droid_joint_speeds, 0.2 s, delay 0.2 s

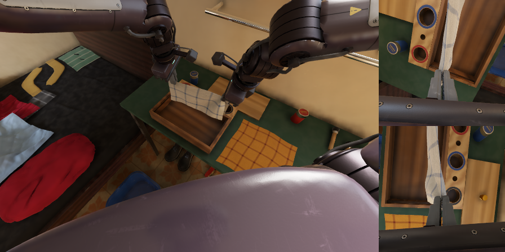R joints -19 126 27 139 -55 5 110, 418 -235 196, 37 5 -93, 73 -63 26, 2. L joints 123 -1 -121 80 -52 27 47, 550 -81 196, 20 -16 -97, -74 63 -25, 2. Torso joints 669. Base. Camera 120 -21 583, 49 -14 -86, -27 -96 0

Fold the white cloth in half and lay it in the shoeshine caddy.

[-0.30, 0.19, 0.07, -0.03, 0.09, -0.31, 0.56, 1.00, -0.23, -0.30, -0.23, -0.60, 0.21, 0.26, -0.52, 1.00, 0.000, 0.000, 0.000, 0.00]
